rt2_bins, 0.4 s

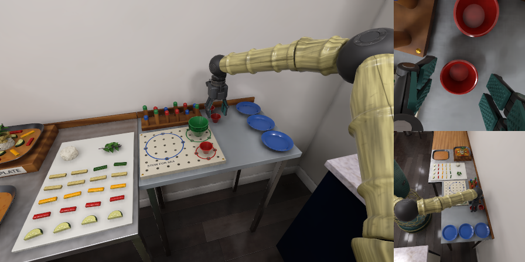R 901 -157 43, 0 -1 -100, 18 -98 1, 71. Base. Head -4 39. Camera 135 -6 546, 78 -5 -63, -7 -100 0

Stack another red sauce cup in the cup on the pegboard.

0 128 128 114 128 128 128 94 128 128 128 128 128
